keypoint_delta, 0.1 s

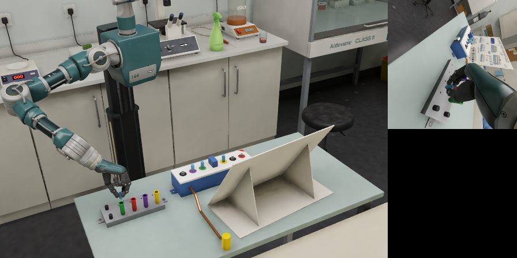R -293 904 1159, 17 92 -35, 91 -1 42, 5, tips 15 37 124, 24 59 126, 6 55 126, -10 40 63, -21 40 57. Base. Camera 968, -2 49 87, 100 4 0

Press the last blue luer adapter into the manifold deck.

R537478527503503509495503504t500507498i499495499m500495498r500500497l500500498 B500500500
